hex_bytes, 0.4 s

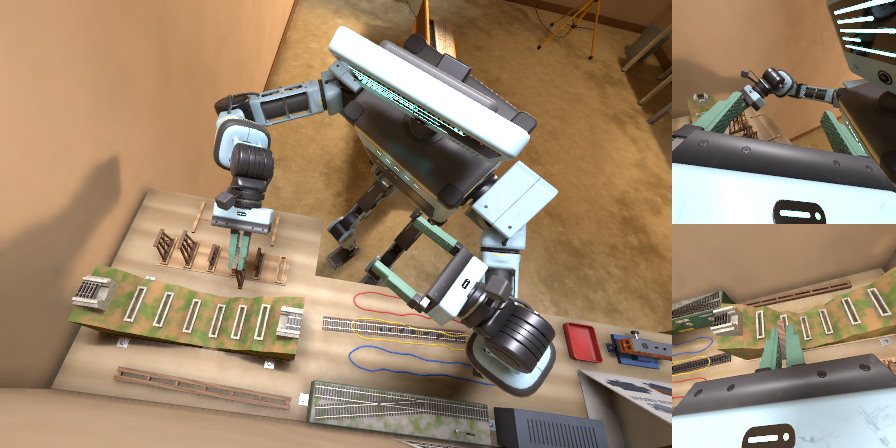R -109 643 240, -9 58 -81, -99 1 12, 7. L 176 445 210, -74 7 67, 68 8 73, 110. Base. Camera 837, 13 87 47, 99 -15 0

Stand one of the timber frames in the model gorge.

89D9DABA77ED80B808FFF800800800800800800000800800800
